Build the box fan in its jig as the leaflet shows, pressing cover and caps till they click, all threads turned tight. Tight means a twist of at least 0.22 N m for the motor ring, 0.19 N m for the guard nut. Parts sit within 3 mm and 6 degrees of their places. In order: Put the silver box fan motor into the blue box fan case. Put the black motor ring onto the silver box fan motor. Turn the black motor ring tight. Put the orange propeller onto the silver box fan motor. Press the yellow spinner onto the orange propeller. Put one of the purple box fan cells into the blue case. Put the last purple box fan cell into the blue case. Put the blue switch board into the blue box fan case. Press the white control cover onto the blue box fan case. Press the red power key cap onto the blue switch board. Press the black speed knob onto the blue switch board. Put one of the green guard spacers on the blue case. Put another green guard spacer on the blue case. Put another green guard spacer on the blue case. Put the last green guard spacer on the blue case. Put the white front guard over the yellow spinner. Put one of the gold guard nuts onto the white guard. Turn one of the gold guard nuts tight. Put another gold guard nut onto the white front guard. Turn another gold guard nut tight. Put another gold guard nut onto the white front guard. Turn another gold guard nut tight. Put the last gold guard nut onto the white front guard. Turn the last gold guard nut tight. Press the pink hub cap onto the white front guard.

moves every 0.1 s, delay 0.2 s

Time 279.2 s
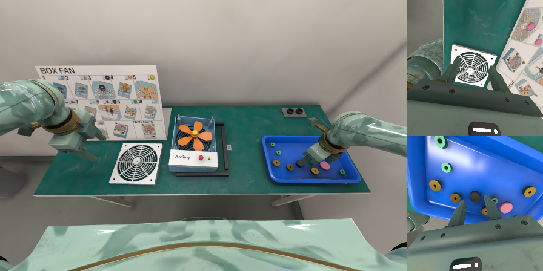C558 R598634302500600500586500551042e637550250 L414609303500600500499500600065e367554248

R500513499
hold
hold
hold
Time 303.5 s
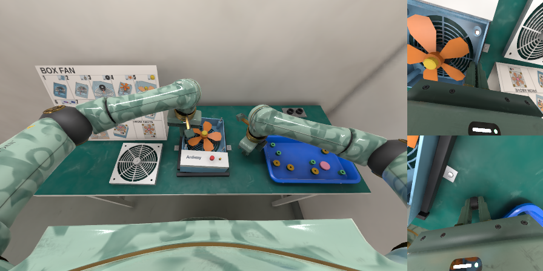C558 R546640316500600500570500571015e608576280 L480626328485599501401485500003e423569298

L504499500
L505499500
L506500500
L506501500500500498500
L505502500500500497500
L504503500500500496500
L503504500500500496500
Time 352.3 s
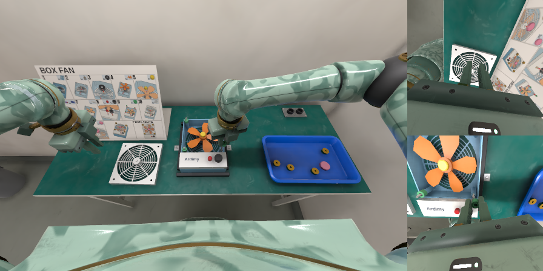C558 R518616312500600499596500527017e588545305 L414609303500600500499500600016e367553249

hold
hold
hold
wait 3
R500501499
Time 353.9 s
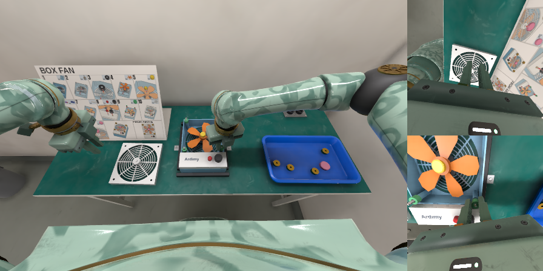C558 R518625312501600499596500526017e586551304 L414609303500600500499500600016e367553249

hold
R500500499500500501510 L511506499500502500526
R500500500500500501509 L523514499500503500500
R501500500 L533522500500504500500
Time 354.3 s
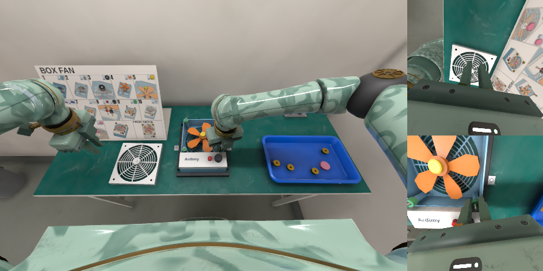C558 R518627312500600500596500526017e587552304 L414609303500600500499500600016e368554250

R501499500 L538528499500505500500
R500494500 L535531499501504500500
R501488499 L527530499501503500500
R506480499 L515525499
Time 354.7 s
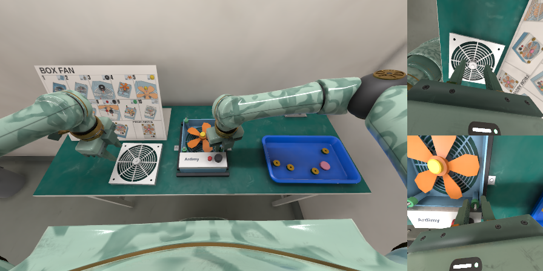C558 R518627312500600499596501526026e587551304 L429620303500600499506501600042e374566258

R514474501 L506519500
R531476501 L501510500
R548481501
R556487501
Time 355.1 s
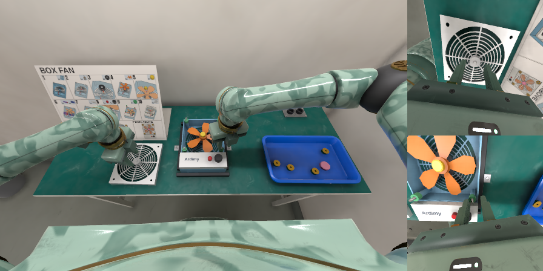C558 R523618312499600500596501527026e595544302 L435630303500600500508500600042e378571259

R558491502 L500499499
R558494502500501499500
R559494502
R559494502
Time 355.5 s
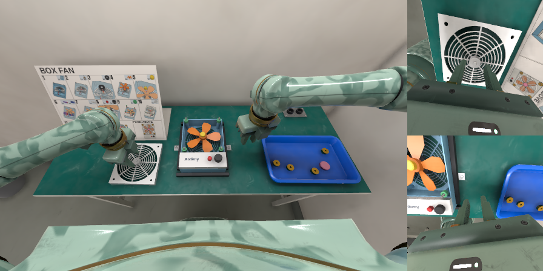C558 R546612313499600500596501526026e616541288 L434630303500600500508500600042e378571259

R559494501
R559495501
R559494502
R559494502
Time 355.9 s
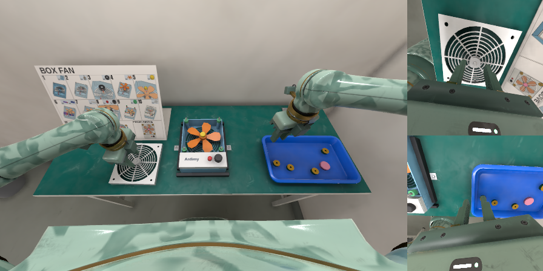C558 R572610314499600500597501526026e630539269 L434630303500600500508500600042e378571259

R558494502
R554495502
R549497502
R535503501
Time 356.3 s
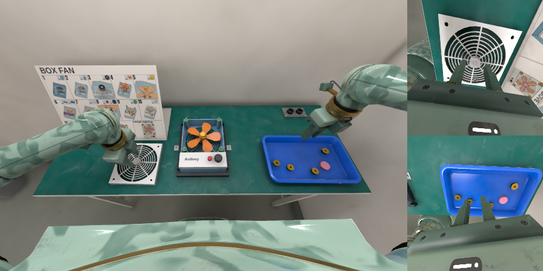C558 R597607315499600500597501526026e637538254 L434630303500600500508500600042e377571259

R520507500
R509506500
hold
hold
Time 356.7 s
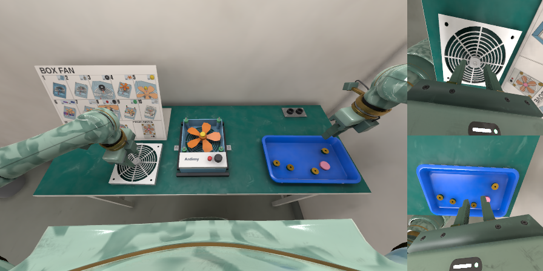C558 R611609315500600500597500526026e638539250 L434630303500600500508500600042e378571259

hold
hold
L501507500e504507498
L502514499
L501514499
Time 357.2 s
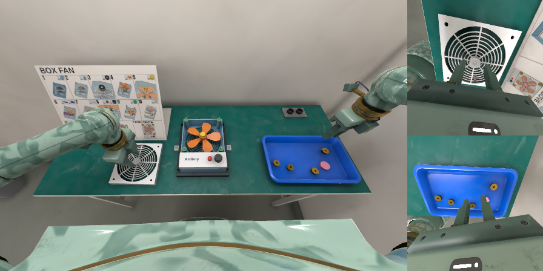C558 R611609316500600500597500526026e638539250 L434631303500600500508500600042e378572258

L500511500
L500506499
hold
hold
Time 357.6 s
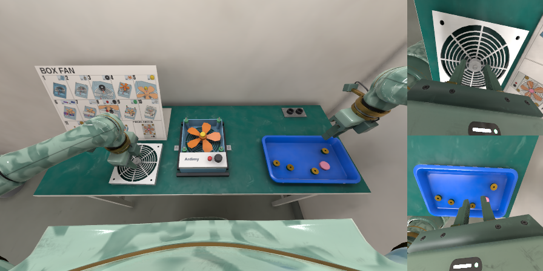C558 R611609316500600500597500526026e638539250 L435637303500600500508500600042e379575258

hold
hold
L500500500500500500460
L500500500500500500460
L500499500500500500460
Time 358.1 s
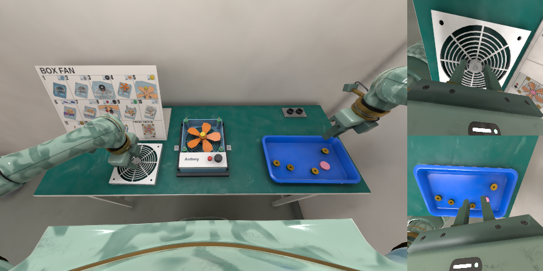C558 R611609316500600500597500526026e638539250 L435637303500600500508500600040e379575257

hold
L501492500
L503478501
L511465504
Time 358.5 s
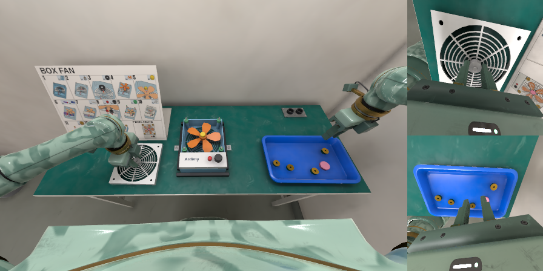C558 R611609316500600500597500526026e638539250 L435636303500600500508500600027e379575258

L522457509
L535458514
L544467517
L550475519
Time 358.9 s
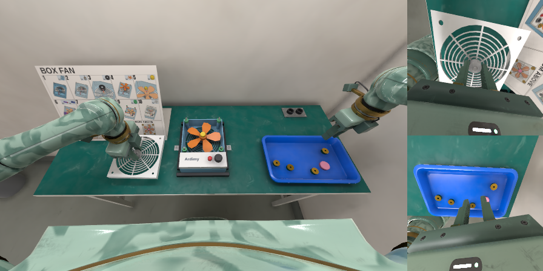C558 R611609316500600500597500526026e638539251 L444619307500600500508500600027e383570269

L553482520500499500500
L554487521e548497539
L555490521e551499533
L555491521500499499500e551497528
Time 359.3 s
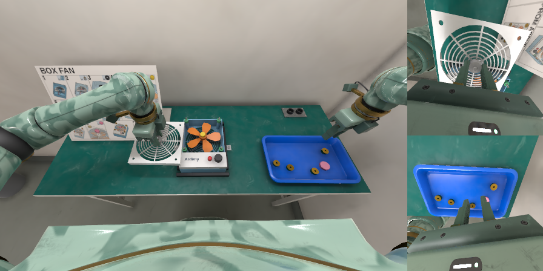C558 R611609316500600500597500526026e638539250 L467611316499600499507501600027e402567289

L555492521e553495524
L552496520e552497517
L546502517501499499500e547502509
L534509513
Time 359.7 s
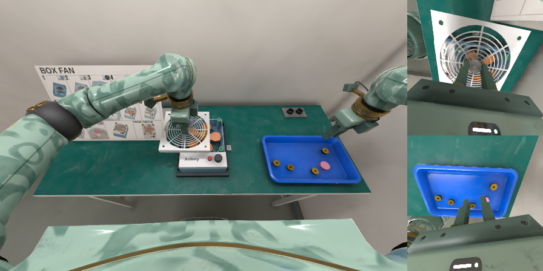C558 R611609316500600500597500526026e637539250 L490608325499600498506502600027e424565299

L517516507
L505515503
L500508500
hold
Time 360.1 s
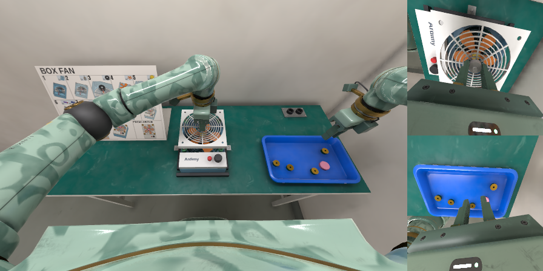C558 R611609316500600500597500526026e637539250 L500613329500600499505501600027e435569300

hold
hold
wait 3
L499501500
L499503500501499500500
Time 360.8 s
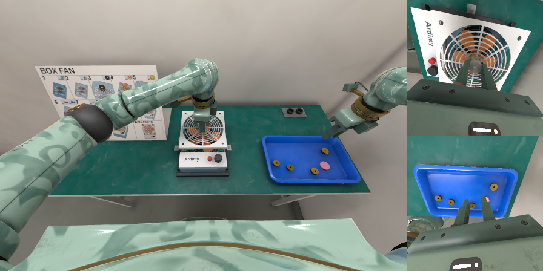C558 R611609316500600500597500526026e638539250 L500614329500600499505501600027e435569299

L499506499
L500509499
L500512500
L500514500
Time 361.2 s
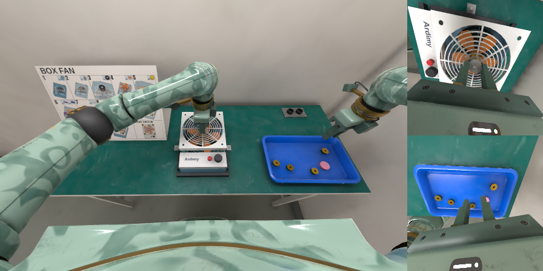C558 R611609316500600500597500526026e638539250 L500617329500600500504500600027e435571299

L500514499
L500513499
L500508500
L500502500
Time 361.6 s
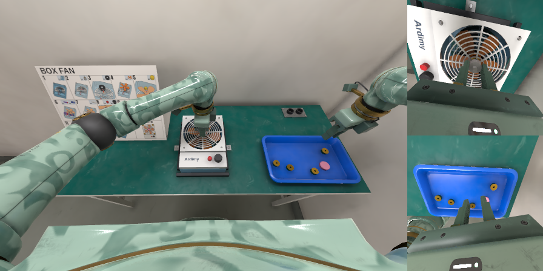C558 R611609316500600500597500526026e638539250 L500623329500600500504500600027e435575297

hold
hold
R504504500500484500513 L500501500500500500510
R508508500500467500500 L500501500500500500509
R510511500500458500500
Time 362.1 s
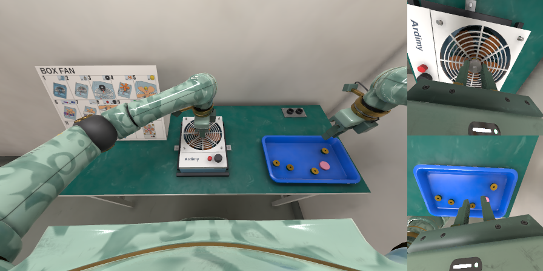C558 R611610316500600500594500535031e638539251 L500623329500600500504500600037e436575297

R511512499500454500500 L500498499
R512512499500453500500 L499492499
R513513500501452500500 L498485499
R512513500501452500500 L489482497
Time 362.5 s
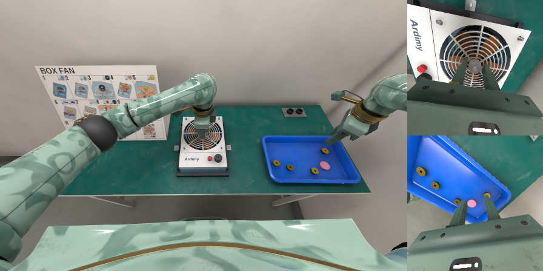C558 R616615316500600500552501585039e638540250 L500622329500600500504500600036e435575297

R512512499500451500500 L477484494
R511512499500451500500 L460488490e461497495
R512512500501452500500 L446492486e449499487
R512512500501452499500 L441494484e444498482
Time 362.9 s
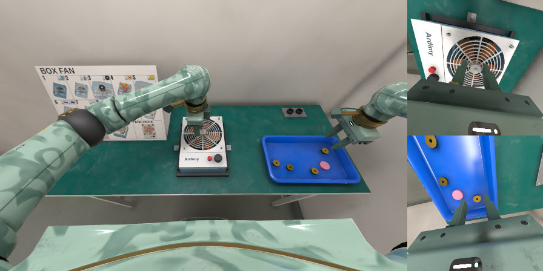C558 R621621316499600500482500598039e637542250 L490616326500600500504500600036e424571297

R511512499500453499500e499500503 L440494484e445495478
R510512499500459500500 L440495483e447494473
R509511500501466500500 L439495484e449492468
R505512499500480500500 L439495483e452490464
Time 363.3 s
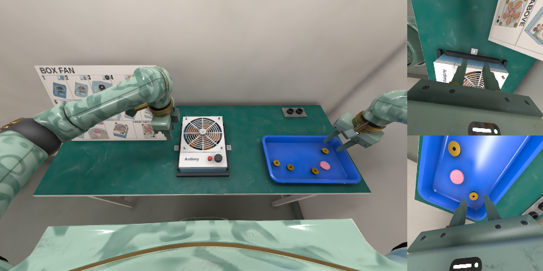C558 R626627316500600500424500565039e637542251 L464613319501600501504499600036e400570287

R502511499500492500500 L439494483e455488461
R500507500 L439495484
L440495484
L443494485
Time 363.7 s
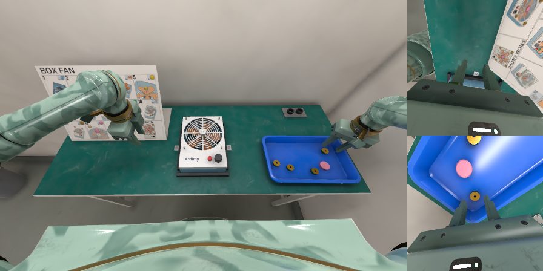C558 R628631316500600500413500549039e637543252 L438611312501600500504500600036e380565270

L449495486
L462498490
L476501493
L488502497
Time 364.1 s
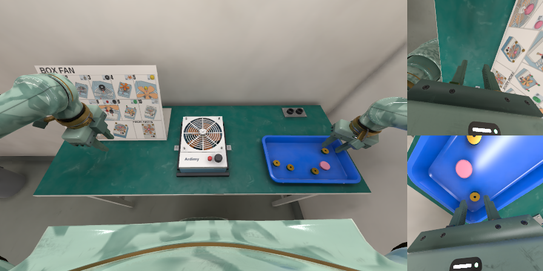C558 R628631316500600500413500550039e637543252 L417609307500600500504500600036e369556253

hold
hold
hold
R500509500
R501518499
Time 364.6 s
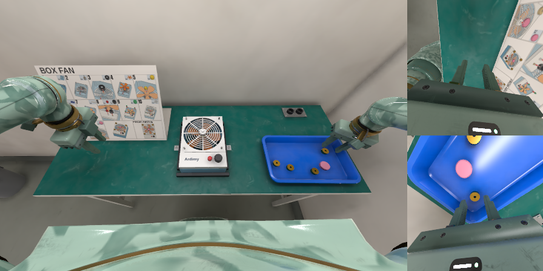C558 R628631316500600500413500550039e637543252 L414609306500600500504500600036e368554250

R501519499
R500515500
R500508500
R500503499
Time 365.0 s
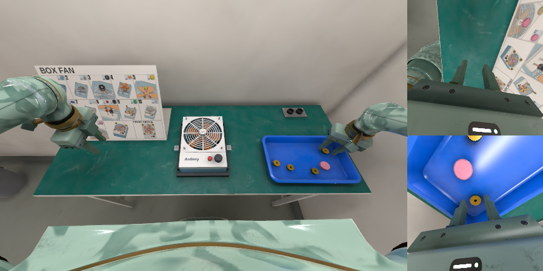C558 R628638316499600500413500550039e636546255 L414609306500600500504500600036e368554250

hold
hold
hold
R500499500500500500461
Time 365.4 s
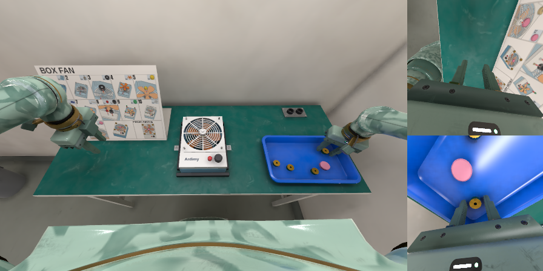C558 R628640315500600500413500550039e636546255 L414609306500600500504500600036e368554251

hold
hold
hold
R493496500500496500500
R482491499500489500500
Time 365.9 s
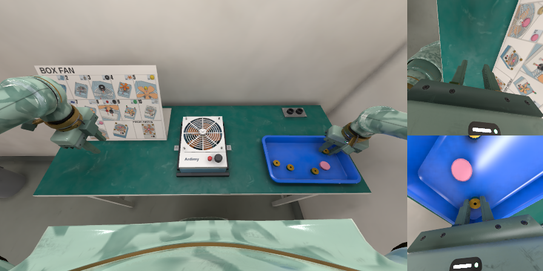C558 R628640316500600500413500550023e636546255 L414609306500600500504500600036e368555250

R467488499500480500500
R451487498500471500500
R440486497500464500500
R437486497500462500500
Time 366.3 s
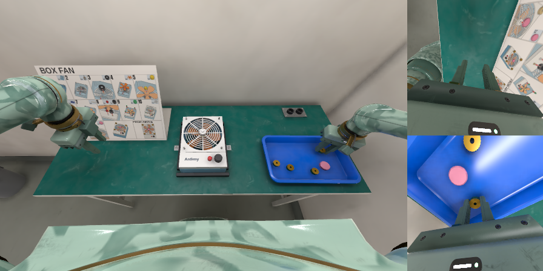C558 R617636315500600500404500529023e636545256 L414609306500600500504500600036e368555251

R437486498500462500500e491501523
R437486498499462501500e487501529
R438486497499462501500e484504531
R437486497500462500500e480505535
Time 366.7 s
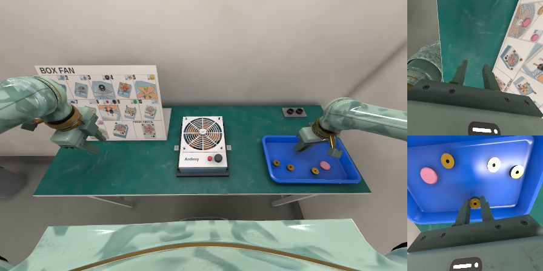C558 R590630314501600501404501472023e632546265 L414609306500600500504500600036e368554251

R437487497500462500500e474505539
R437486497499462500500e469503541
R437486498499462501500e465501540
R437486497500462501500
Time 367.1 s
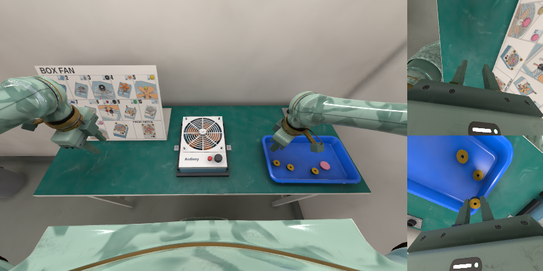C558 R563624313501600500435501424023e621548282 L414609306500600500504500600036e368555251

R439486497500463501500
R439487498500463500500
R445488498500467500500
R456491498500474501500
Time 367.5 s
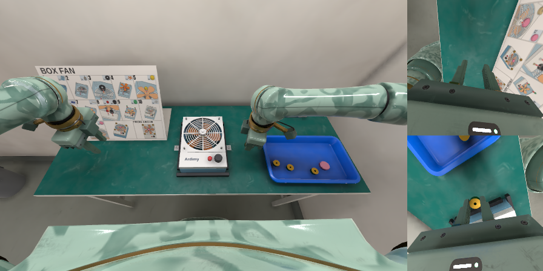C558 R535619312501600500488500401023e601549298 L414610306500600500504500600036e368555251

R470496498500482501500 L500499499
R485504499500490501500
R494506500500496500500
R498503500500499500500
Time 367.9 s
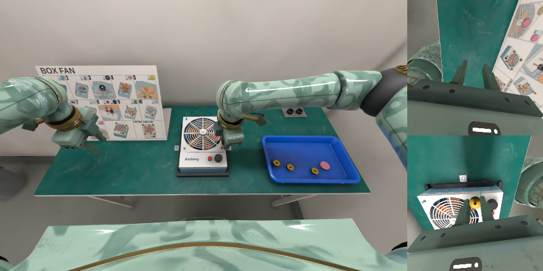C558 R519616312501600500523500403023e589550304 L414610306500600500504500600036e368555250

hold
hold
R501500499
hold
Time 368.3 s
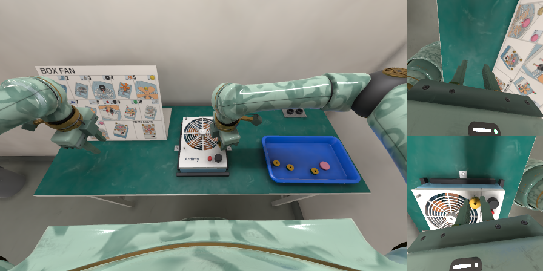C558 R518618312500600500525500403023e588551304 L414610306500600500504500600036e368555250

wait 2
Re501507499
Re502522494
Re502533490
R500499500e500535488
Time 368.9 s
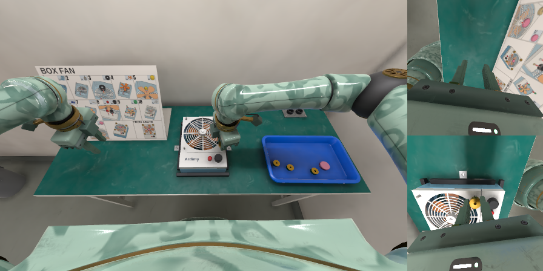C558 R518617311500600499525499403023e589555303 L414609306500600500504500600036e368554250

Re497535488
Re495534487
Re493533486
Re493526488
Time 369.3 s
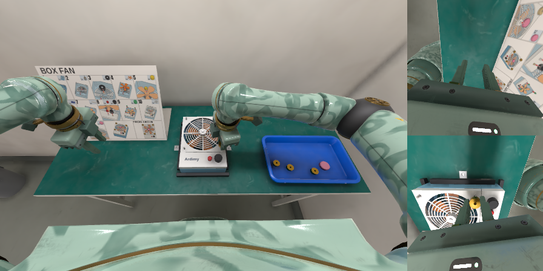C558 R518617312500600499525499403023e588570297 L414609306500600500504500600036e368554250

hold
hold
R500501499501500500500
R501503498
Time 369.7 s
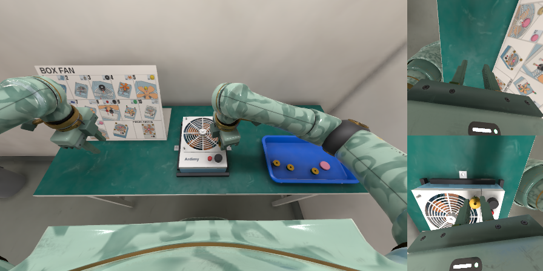C558 R518617312500600500525500403023e586577294 L414609306500600500504500600036e368554250

R501507498
R501509499
R500509499
R500507500
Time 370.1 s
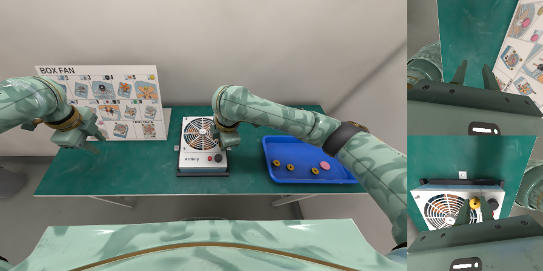C558 R518620311500600500525500403023e586579293 L414609306500600500504500600036e368554250

hold
hold
hold
R500502500501524501500
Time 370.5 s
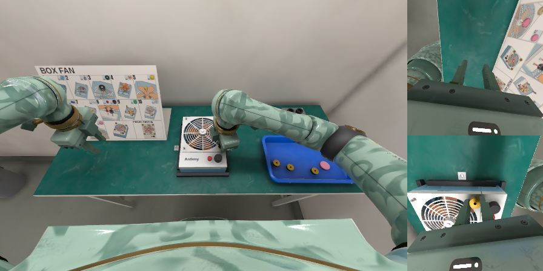C558 R518621311500600500525500403022e586580292 L414609306500600500504500600036e368554251

R500502500501548501500e503496501
R500502500500558501500
R500502500500558501500
R500502500501558501500
